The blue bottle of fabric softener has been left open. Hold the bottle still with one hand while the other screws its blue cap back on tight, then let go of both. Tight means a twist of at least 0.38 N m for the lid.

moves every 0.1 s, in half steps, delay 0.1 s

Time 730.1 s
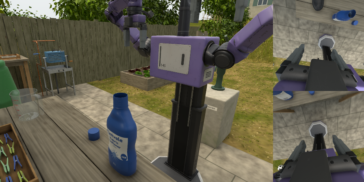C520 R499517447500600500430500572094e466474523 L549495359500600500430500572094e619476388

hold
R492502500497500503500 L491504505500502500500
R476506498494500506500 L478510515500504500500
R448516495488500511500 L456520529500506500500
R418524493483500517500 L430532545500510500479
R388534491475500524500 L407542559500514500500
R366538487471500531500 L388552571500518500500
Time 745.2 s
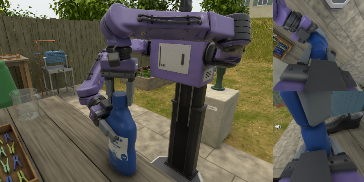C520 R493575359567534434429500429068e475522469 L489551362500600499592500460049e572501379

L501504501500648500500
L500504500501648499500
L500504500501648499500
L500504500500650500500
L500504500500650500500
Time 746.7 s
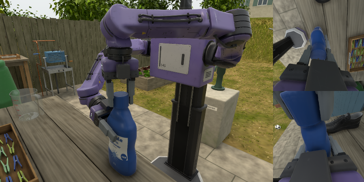C520 R493575359566534433429500430068e475521470 L490551362500600500404500472049e572498380

hold
hold
hold
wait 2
L500500500500500500500
hold
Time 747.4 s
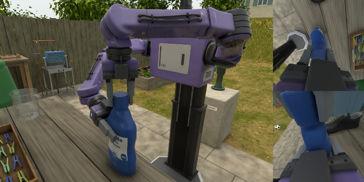C520 R493575359566534433429500430068e475521470 L490551362500600500403500478049e571498380

hold
hold
R501500501499498501526 L500500500500502500522
hold
hold
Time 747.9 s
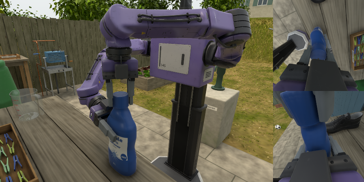C520 R493575359566534433429500429087e475521470 L489551362500600500403500477068e571498380

hold
R497500503 L500496500
R493498507 L501490501500502500500
R483494517 L501478501500504500500
R471490531 L501460501
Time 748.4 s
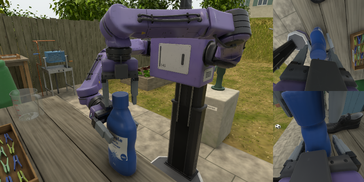C520 R492575359567534434430499429094e474521470 L490551362500600500402500478071e571498381

R457484544 L504440501
R442480558 L507420502
R434478569 L520410500
R431478572 L540416498
R434480569 L555432497
